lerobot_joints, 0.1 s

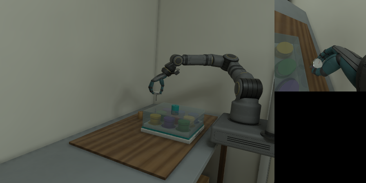R joints 65 64 95 106 -69 51 7, 522 55 203, 1 0 -100, 81 59 0, 32, tips 13 16 105, 18 60 105, 3 60 106. Torso joints 530. Base. Camera -6 1125 420, 52 -84 -18, -85 -53 4
{"j1.pos": 65.5, "j2.pos": 64.5, "j3.pos": 95.4, "j4.pos": 105.9, "j5.pos": -68.8, "j6.pos": 50.9, "j7.pos": 7.0, "grip.pos": 39, "thumb_x.pos": 12.8, "thumb_y.pos": 15.6, "thumb_z.pos": 104.7, "index_x.pos": 17.8, "index_y.pos": 59.9, "index_z.pos": 105.3, "middle_x.pos": 3.1, "middle_y.pos": 59.9, "middle_z.pos": 105.6, "t1.pos": 530.0, "forward.pos": 0.0, "left.pos": 0.0, "turn_left.pos": 0.0}

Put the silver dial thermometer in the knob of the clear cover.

{"j1.pos": 77.3, "j2.pos": 61.0, "j3.pos": 104.6, "j4.pos": 122.4, "j5.pos": -67.5, "j6.pos": 49.8, "j7.pos": 15.5, "grip.pos": 21, "thumb_x.pos": 13.6, "thumb_y.pos": 27.0, "thumb_z.pos": 102.7, "index_x.pos": 17.2, "index_y.pos": 51.6, "index_z.pos": 103.6, "middle_x.pos": 3.4, "middle_y.pos": 55.6, "middle_z.pos": 104.5, "t1.pos": 529.4, "forward.pos": -0.1, "left.pos": 0.0, "turn_left.pos": 0.0}
